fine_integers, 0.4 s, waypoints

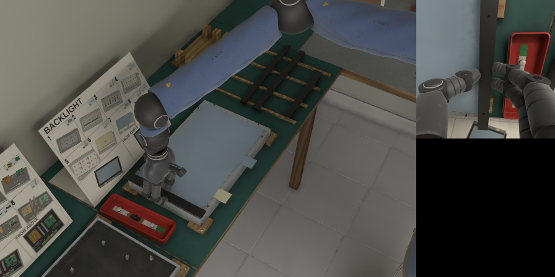R 838 92 77, 0 -5 -100, -1 100 -5, 18, tips 0 -21 176, 15 19 178, -15 20 177. Base. Camera 233 793 1304, 36 -57 -74, -84 -54 0
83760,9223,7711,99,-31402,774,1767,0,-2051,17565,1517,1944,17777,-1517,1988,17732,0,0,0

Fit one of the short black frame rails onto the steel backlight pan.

83651,9417,7396,-169,-31318,826,309,0,422,16478,1517,-142,16894,-1517,182,16990,1,-4,0
